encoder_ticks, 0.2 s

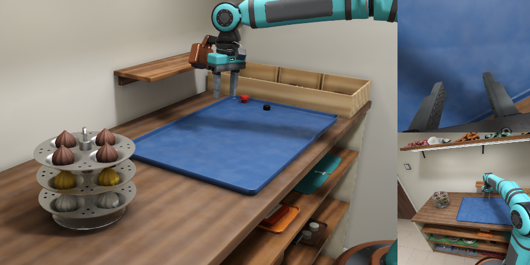R joints -24 2 98 0 80 34, 621 248 136, 0 0 -100, 18 98 0, 50. Camera -189 1239 492, 63 -69 -35, -73 -69 3
1777,2067,3167,2050,2958,2439,50

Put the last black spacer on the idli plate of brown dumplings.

1846,2056,3193,2049,2944,2337,50
